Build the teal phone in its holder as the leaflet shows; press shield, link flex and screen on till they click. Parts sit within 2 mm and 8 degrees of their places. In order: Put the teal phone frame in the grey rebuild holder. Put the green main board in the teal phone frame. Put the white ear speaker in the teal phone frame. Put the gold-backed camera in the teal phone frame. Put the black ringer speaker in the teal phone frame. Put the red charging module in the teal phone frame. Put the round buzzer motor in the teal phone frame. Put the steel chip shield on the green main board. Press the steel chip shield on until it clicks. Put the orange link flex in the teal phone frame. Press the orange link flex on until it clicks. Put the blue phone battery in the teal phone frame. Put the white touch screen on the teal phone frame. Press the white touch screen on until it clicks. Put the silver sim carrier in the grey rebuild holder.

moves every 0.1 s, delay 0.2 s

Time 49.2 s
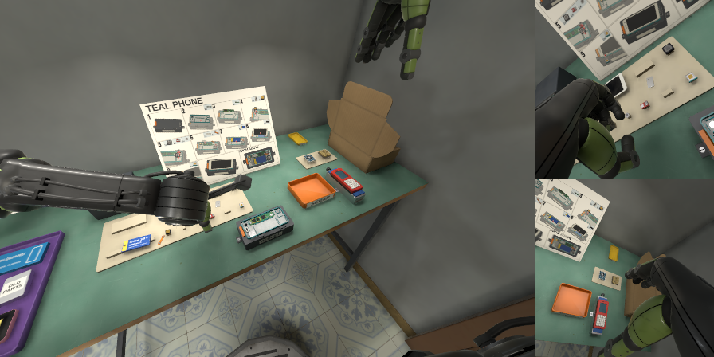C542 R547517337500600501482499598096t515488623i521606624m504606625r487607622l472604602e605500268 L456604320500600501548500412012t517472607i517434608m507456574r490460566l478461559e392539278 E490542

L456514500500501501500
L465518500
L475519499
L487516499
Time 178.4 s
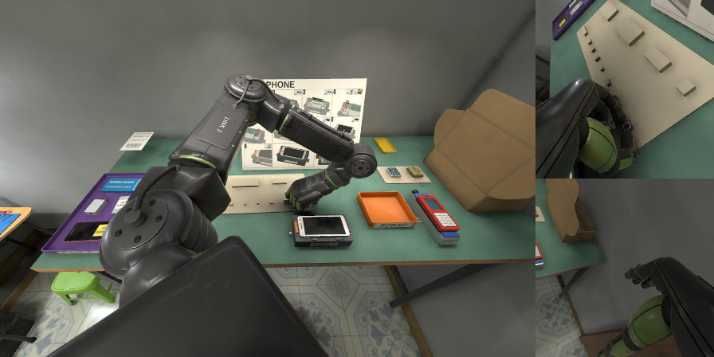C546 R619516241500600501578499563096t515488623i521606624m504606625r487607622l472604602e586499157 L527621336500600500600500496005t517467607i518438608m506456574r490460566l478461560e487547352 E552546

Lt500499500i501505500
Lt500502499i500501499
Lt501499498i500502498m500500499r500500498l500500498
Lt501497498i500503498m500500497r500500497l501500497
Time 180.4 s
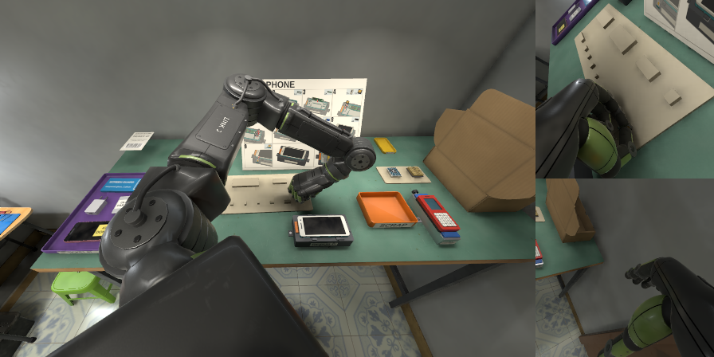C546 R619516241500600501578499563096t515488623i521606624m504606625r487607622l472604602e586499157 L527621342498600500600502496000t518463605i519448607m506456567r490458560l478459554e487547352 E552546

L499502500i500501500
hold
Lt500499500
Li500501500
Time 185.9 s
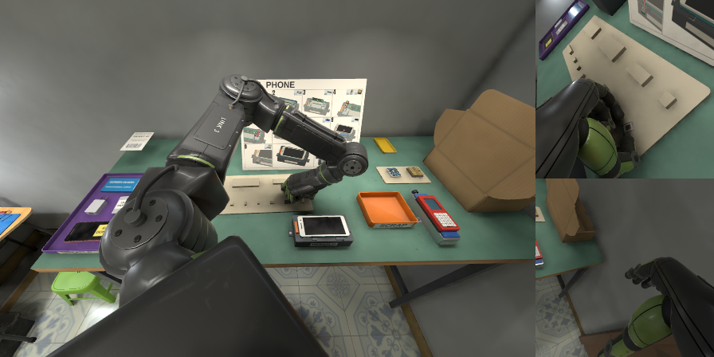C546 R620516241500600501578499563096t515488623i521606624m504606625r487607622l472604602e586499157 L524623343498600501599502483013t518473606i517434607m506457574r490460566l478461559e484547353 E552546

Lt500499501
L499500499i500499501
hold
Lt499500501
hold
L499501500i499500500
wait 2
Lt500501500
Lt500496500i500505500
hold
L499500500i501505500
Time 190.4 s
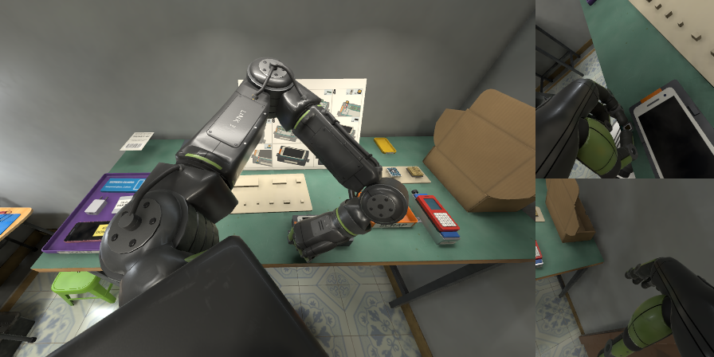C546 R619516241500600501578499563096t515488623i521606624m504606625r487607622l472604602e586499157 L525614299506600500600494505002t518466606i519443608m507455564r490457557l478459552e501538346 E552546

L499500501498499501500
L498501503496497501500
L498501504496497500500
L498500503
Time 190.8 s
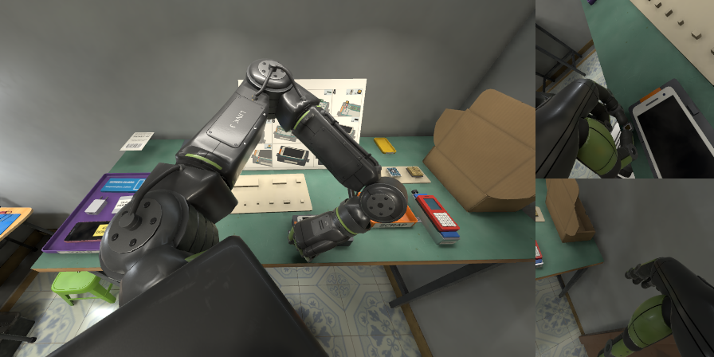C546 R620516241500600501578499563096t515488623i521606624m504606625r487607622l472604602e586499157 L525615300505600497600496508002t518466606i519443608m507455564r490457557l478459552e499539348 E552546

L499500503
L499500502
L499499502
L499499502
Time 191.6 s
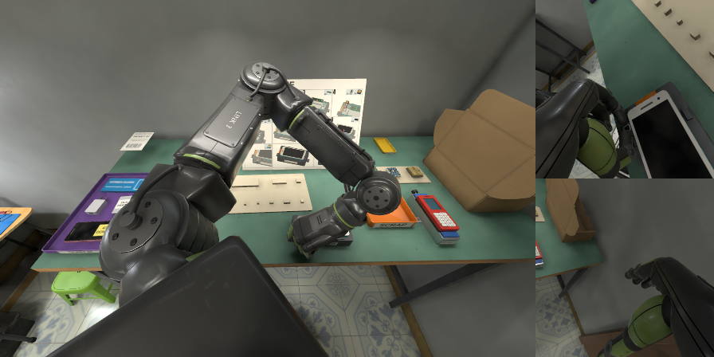C546 R620516241500600501578499563096t515488623i521606624m504606625r487607622l472604602e586499157 L525615301505600495600495509002t517466606i519443608m507455564r490457557l478459552e497540348 E552546

hold
hold
L499499499
L499499498
L498499498
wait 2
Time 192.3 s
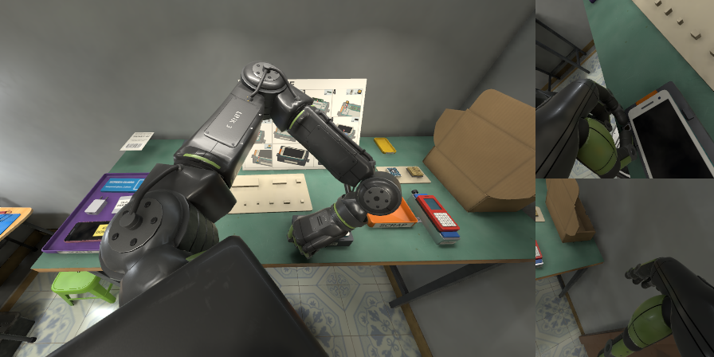C546 R620516241500600501578499563096t515488623i521606624m504606625r487607622l472604602e586499157 L525615300505600495600495509002t517466606i519444608m507455564r490457557l478459552e497540348 E552546

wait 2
L498500500
hold
L499500500
L499500500t502497499
hold
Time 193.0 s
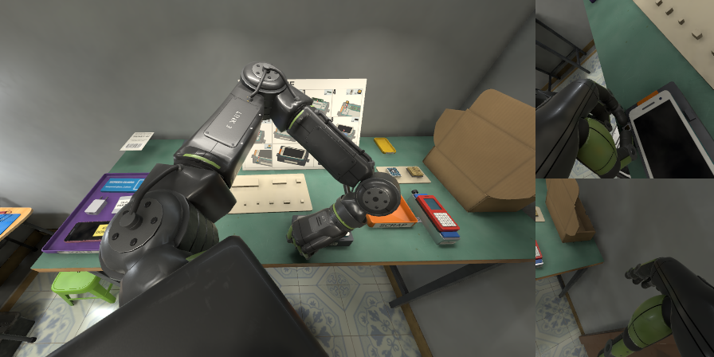C546 R620516241500600501578499563096t515488623i521606624m504606625r487607622l472604602e586499157 L524615300505600495600495509002t517466606i519444608m507455564r490457557l478459552e497540348 E552546

hold
hold
hold
hold
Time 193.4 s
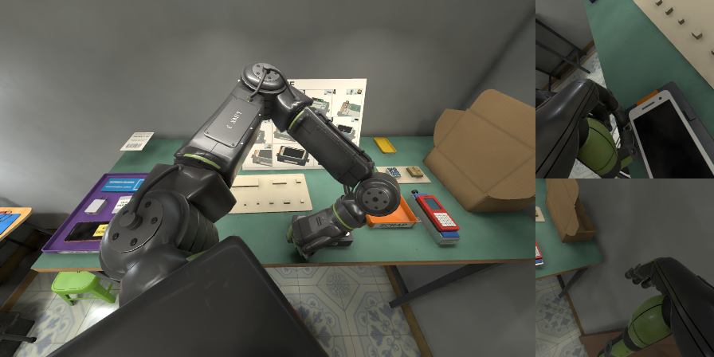C546 R620516241500600501578499563096t515488623i521606624m504606625r487607622l472604602e586499157 L524615300505600495600495509002t518466607i519444608m507455564r490457557l478459552e497540348 E552546

L499500501
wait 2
L499499500
hold
L498499501497504497500
L498499502494508494500
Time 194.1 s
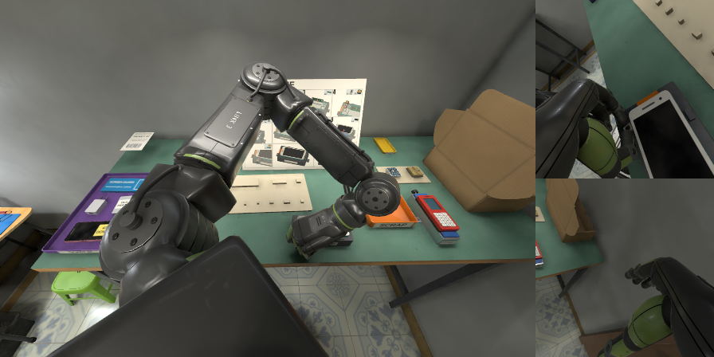C546 R620516241500600501578499563096t515488623i521606624m504606625r487607622l472604602e586499157 L524615300505600495600495509002t518466607i519444608m507455564r490457557l478459552e497540348 E552546

L498499502495506496500
hold
hold
hold
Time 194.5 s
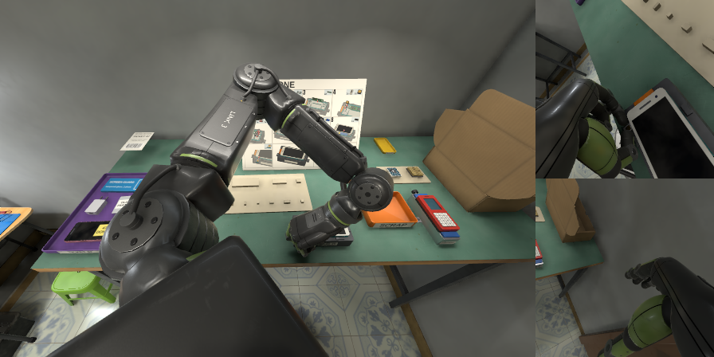C546 R620516241500600501578499563096t515488623i521606624m504606625r487607622l472604602e586499157 L524615301510599489600490501002t518467607i519444608m507455564r490457557l478459552e493541350 E552546

L499499500498500499500
L500499500496500499500
L500499501496500500500
L499499501
L499499501499500500500
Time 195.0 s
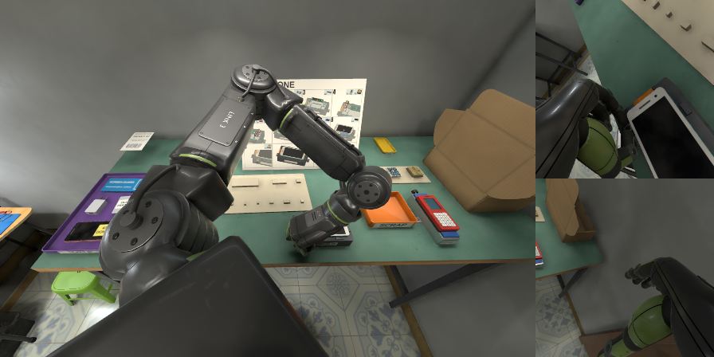C546 R620516241500600501578499563096t515488623i521606624m504606625r487607622l472604602e586499157 L525615301510598485599490502002t518467607i519444608m507455564r490457557l478459552e492542350 E552546

hold
hold
hold
L499499500
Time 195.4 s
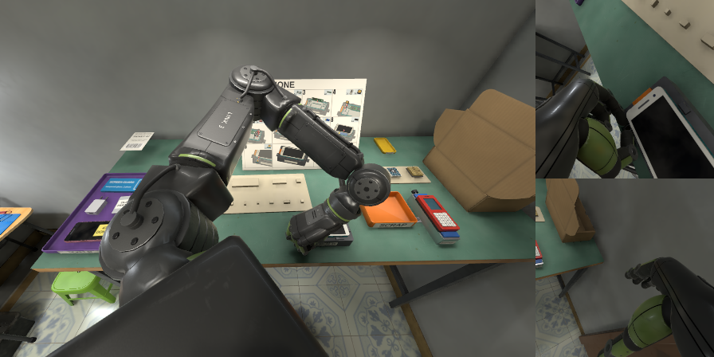C546 R620516241500600501578499563096t515488623i521606624m504606625r487607622l472604602e586499157 L525615301510598483599490502002t518467607i519444608m507455564r490457557l478459552e491542351 E552546

hold
L499498500
hold
hold
hold
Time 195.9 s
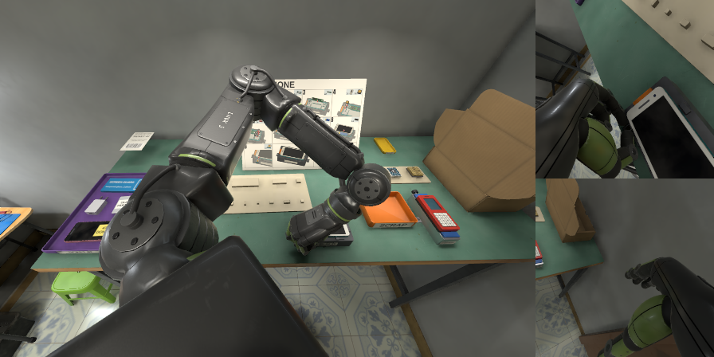C546 R620516241500600501578499563096t515488623i521606624m504606625r487607622l472604602e586499157 L525614301510598484599490502002t519467607i519444608m507455564r490457557l478459552e491542350 E552546

hold
hold
L499499500
L499499501
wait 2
L499500500t500496497
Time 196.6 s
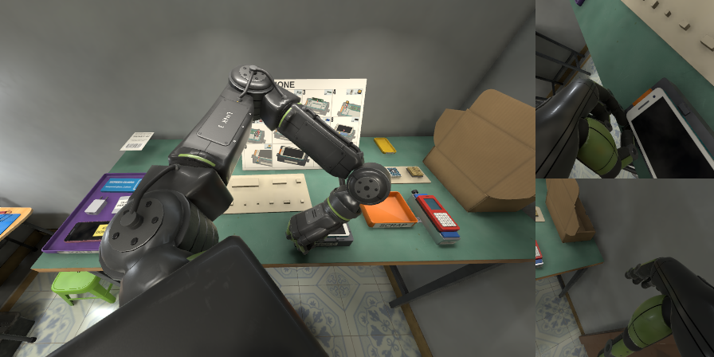C546 R620516241500600501578499563096t515488623i521606624m504606625r487607622l472604602e586499157 L525614301510598483599490502002t519467607i519444608m507455564r490457557l478459552e491542350 E552546

hold
L499499501
hold
hold
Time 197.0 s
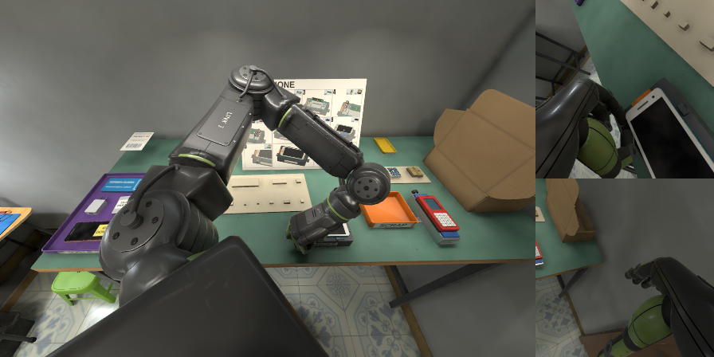C546 R620516241500600501578499563096t515488623i521606624m504606625r487607622l472604602e586499157 L525615301510598483599490502002t518466606i519444608m507455564r490457557l478459552e491542350 E552546

L499499500
hold
L499499501
hold
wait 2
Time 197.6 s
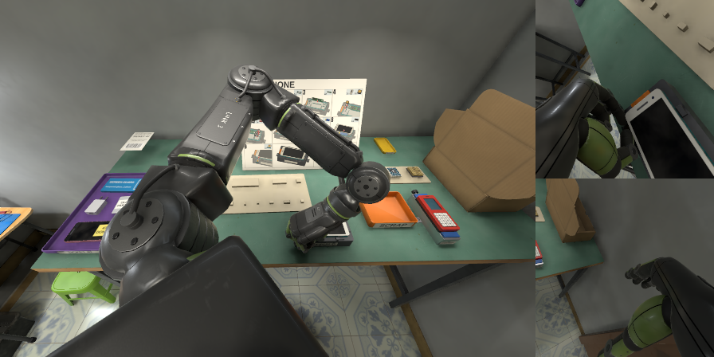C546 R620516241500600501578499563096t515488623i521606624m504606625r487607622l472604602e586499157 L525614302510598484599490502002t518466606i519444608m507455564r490457557l478459552e490542351 E552546

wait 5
Lt500498499i500503499
Lt500499500i500501500
Lt500502500i500498500
Lt500505500i500496499
Lt500509500i499488500m500500502r500501502l500501501
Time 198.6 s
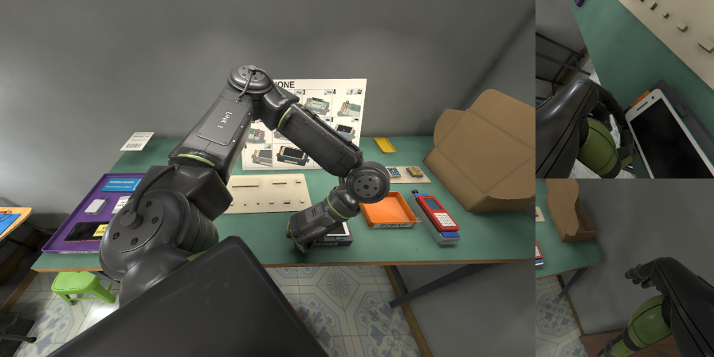C546 R620516241500600501578499563096t515488623i521606624m504606625r487607622l472604602e586499157 L525614302510598484599490502002t518466607i519443608m507455564r490457557l478459552e490542351 E552546

Lt497517500i498483500m500501505r500500503l501502503
Lt497515499m500500506r500500504l501502503
Lt498508499m500500506r500500504l501502503
Lt501500500m500500505r500500503l500500502
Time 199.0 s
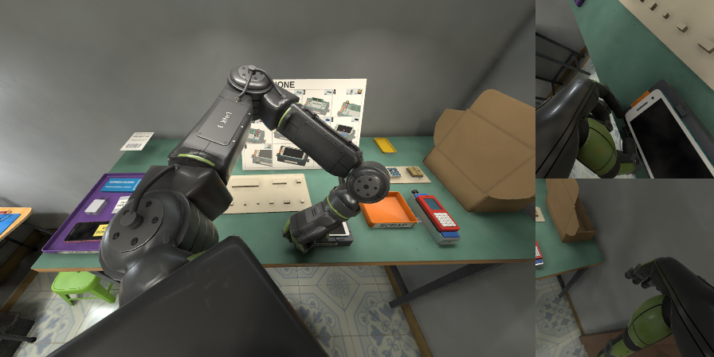C546 R620516241500600501578499563096t515488623i521606624m504606625r487607622l472604602e586499157 L525614302510598484599490502025t516481606i517427608m507456568r490458560l479461555e490542351 E552546

Lm500501504l500500502
Lr500500502
Lt500499500l500500502
hold
Lr500501501
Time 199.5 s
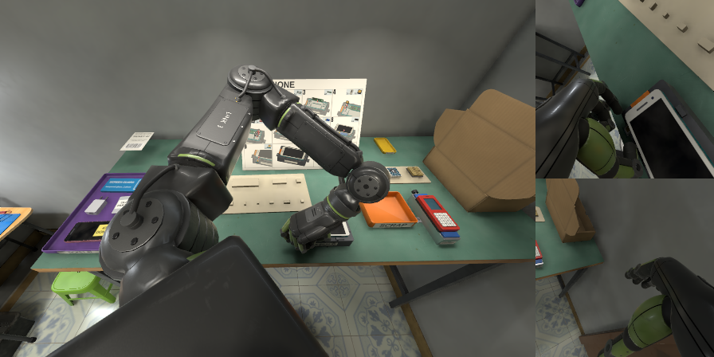C546 R620516241500600501578499563096t515488623i521606624m504606625r487607622l472604602e586499157 L525614302510598483599490502025t517481606i517425608m507457574r490458564l478461558e490542351 E552546

L500498498501500500500l501500501
L502495497502500501500r500501501
L505493495505501502500r500501501
L508495493509502502500
L509498492513502504500
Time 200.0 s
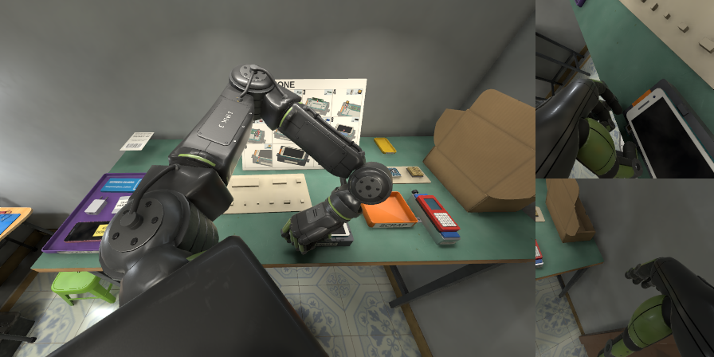C546 R620516241500600501578499563096t515488623i521606624m504606625r487607622l472604602e586499157 L526613301509599486600491502025t517481606i517425608m507457574r490459565l479461559e494540349 E552546

L510500492516503505500
L510501491516503504500
L508502492514502503500
L505503495511502503500
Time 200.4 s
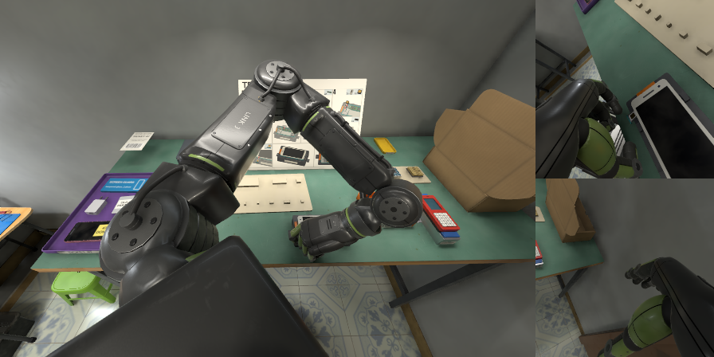C546 R620516241500600501578499563096t515488623i521606624m504606625r487607622l472604602e586499157 L530613299502600506600498496025t517481606i517425608m507457574r490460566l479461560e511538341 E552546

L502506497506501502500e517500487
L500506499503501501500
hold
hold
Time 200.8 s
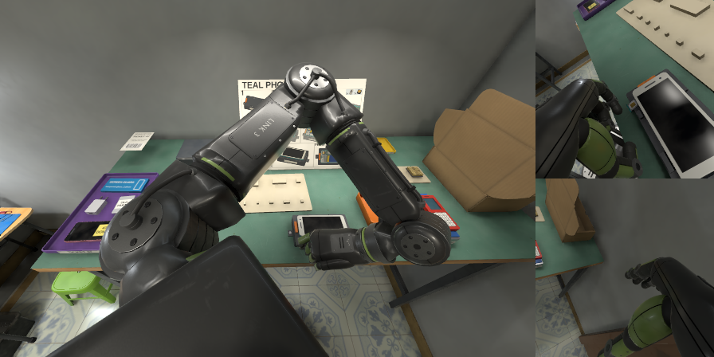C546 R619516241500600501578499563096t515488623i521606624m504606625r487607622l472604602e586499157 L532615297498598520600503494025t517481606i517425608m507457574r490460566l479461560e519538336 E552546

hold
L498500500
L497502501
L496504503
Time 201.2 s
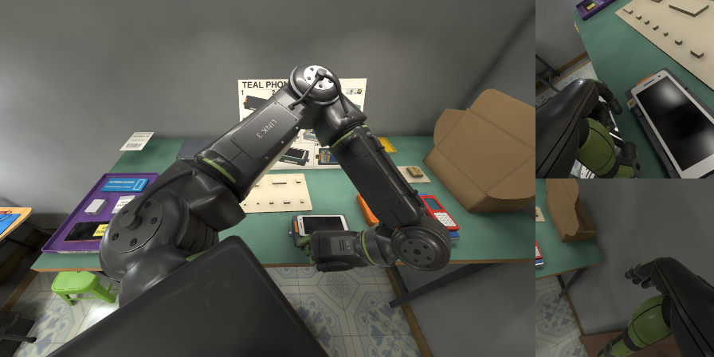C546 R619516241500600501578499563096t515488623i521606624m504606625r487607622l472604602e586499157 L532615297498598521600503493025t517481606i517425608m507457574r490460566l479461560e519538336 E552546

L496504503500500499500
L498502502
L498501502
L499501502
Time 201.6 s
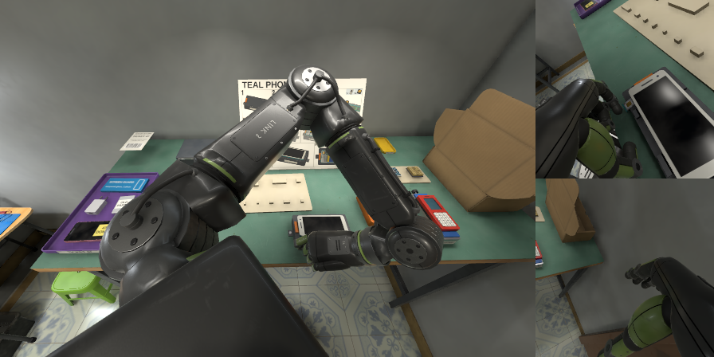C546 R619516241500600501578499563096t515488623i521606624m504606625r487607622l472604602e586499157 L531617298499598521600502493025t517481606i517425608m507457574r490460566l479461560e518539337 E552546

L499500502
hold
L498500501
L498500502
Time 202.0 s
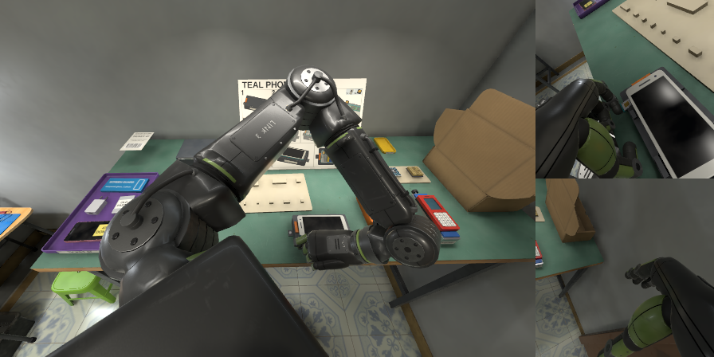C546 R619516241500600501578499563096t515488623i521606624m504606625r487607622l472604602e586499157 L531618299499598521600502493025t517481606i517425608m507457574r490460566l479461560e518539337 E552546

hold
hold
hold
hold
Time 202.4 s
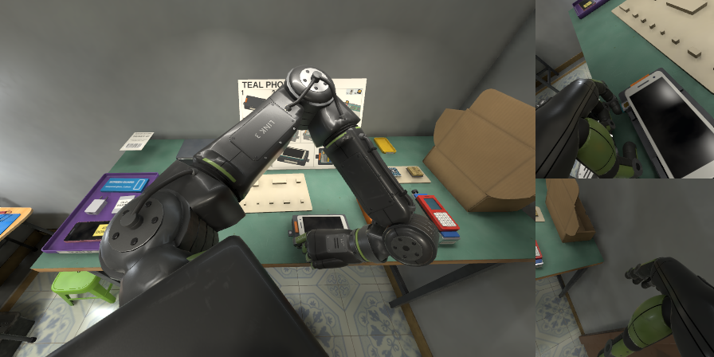C546 R619516241500600501578499563096t515488623i521606624m504606625r487607622l472604602e586499157 L531618299499598521600502493025t517481606i517425608m507457574r490460566l479461560e517539337 E552546

hold
hold
hold
L500499501
L500499502
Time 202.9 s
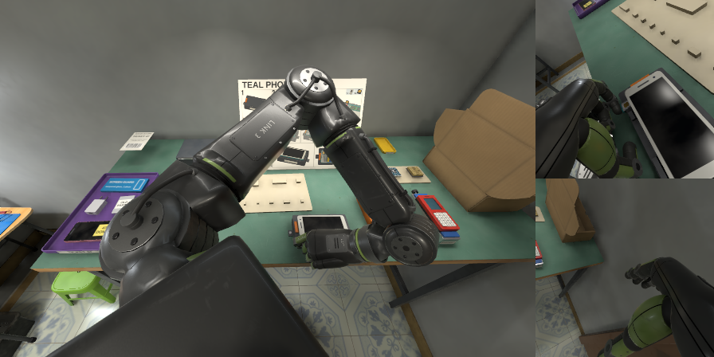C546 R619516241500600501578499563096t515488623i521606624m504606625r487607622l472604602e586499157 L531618299499598521600502493025t517481606i517425608m507457574r490460566l479461560e517539337 E552546

L499498502
L499497502
L499496502
L500495502
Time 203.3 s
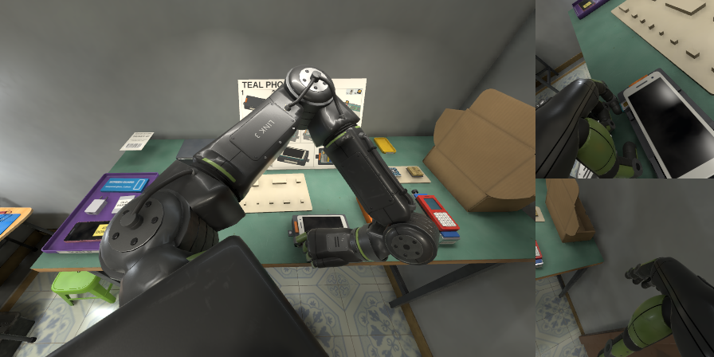C546 R619516241500600501578499563096t515488623i521606624m504606625r487607622l472604602e586499157 L531617300499598521600502493025t517481606i517425608m507457574r490460566l479461560e517539338 E552546

L500495503
L499496504
L499497504
L499499500
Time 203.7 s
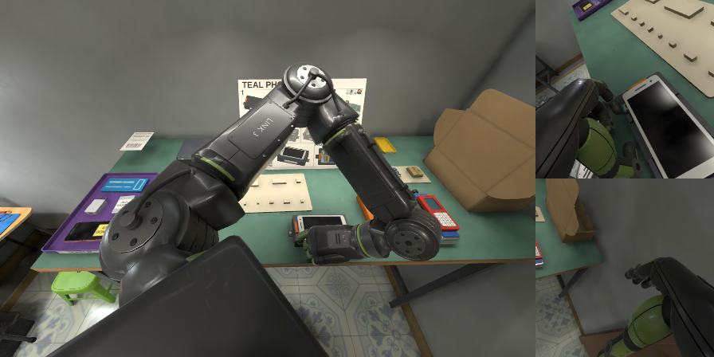C546 R619516241500600501578499563096t515488623i521606624m504606625r487607622l472604602e586499157 L531616301499598520600502493025t517481606i516425608m507457574r490460566l479461560e516538338 E552546

L499499500i500501499
hold
hold
hold
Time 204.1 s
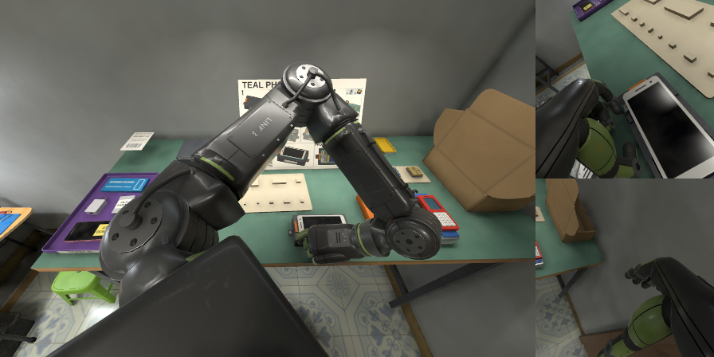C546 R619516242500600501578499563096t515488623i521606624m504606625r487607622l472604602e586498157 L532616301499598521600502493025t517481606i516425607m507457574r490460566l479461560e516538338 E552546

hold
hold
L499498500
L499497500
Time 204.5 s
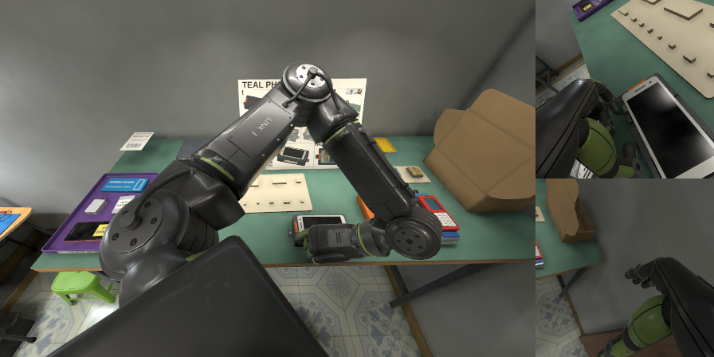C546 R619516241500600501578499563096t515488623i521606624m504606625r487607622l472604602e586499157 L532616301499598521600502493025t517481606i516426607m507457574r490460566l479461560e516538338 E552546

L499497501
L499498502
L499499502
L499499503
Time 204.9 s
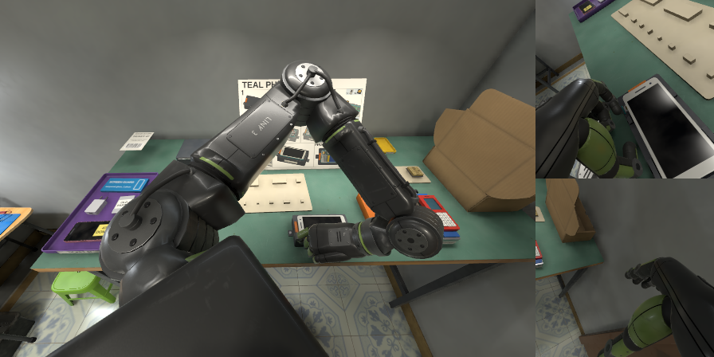C546 R619516241500600501578499563096t515488623i521606624m504606625r487607622l472604602e586499157 L532615301499598521600502493025t517481606i516426607m507457574r490460566l479461560e516537338 E552546

L498500503
L498500503
L499500503
L499500503
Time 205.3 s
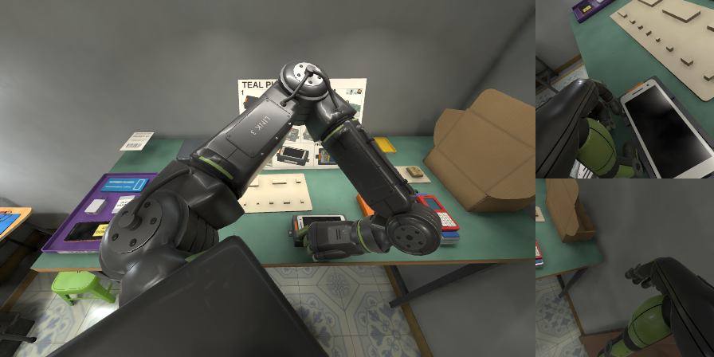C546 R619516241500600501578499563096t515488623i521606624m504606625r487607622l472604602e586499157 L531615303499598520600502493025t517481606i516426607m507457574r490460566l479461560e515537339 E552546

L499500503i500499501
L499500503
L499500503
L499500500
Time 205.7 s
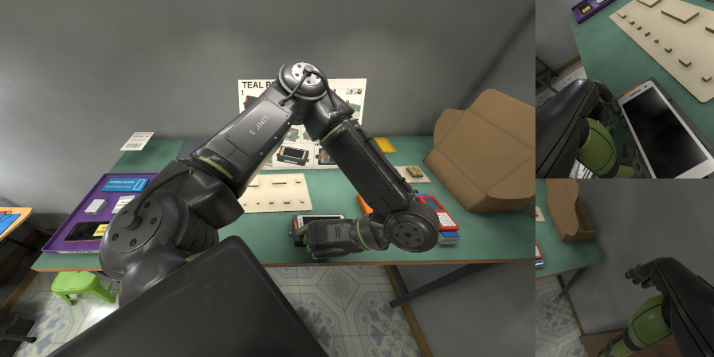C546 R620516241500600501578499563096t515488623i521606624m504606625r487607622l472604602e586499157 L532615304499598520600503493025t517481606i516426607m507457574r490460566l479461560e514538339 E552546

hold
hold
hold
Li500499501
